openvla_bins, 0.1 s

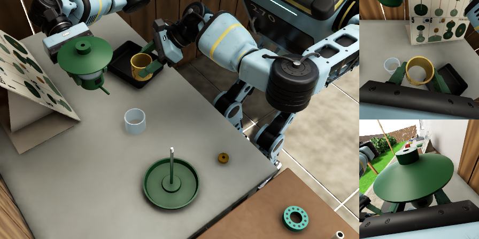R -214 -111 874, 59 79 -18, -78 49 -39, 59. L -107 -154 1027, -76 50 41, -21 -79 58, 58. Camera 889, 2 -60 -80

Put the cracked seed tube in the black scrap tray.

128 128 128 128 128 128 101 123 118 145 127 136 139 102
